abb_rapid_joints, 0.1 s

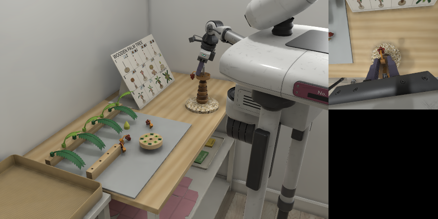R joints 86 102 -81 76 -71 87 -32, 701 -405 184, 26 12 -96, 42 -91 0, 24. Torso joints 559. Base. Camera -159 865 774, 57 -68 -46, -76 -64 -1
MoveAbsJ [85.9,102.2,-81.1,75.9,-71.4,87.3,-32.0], vmax, fine, tool0;
g_MoveTo 23.8;
Set_torso [559.0];
Set_base [0.0,0.0,0.0];

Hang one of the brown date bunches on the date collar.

MoveAbsJ [85.9,102.2,-81.2,76.0,-71.4,87.3,-32.0], vmax, fine, tool0;
g_MoveTo 23.9;
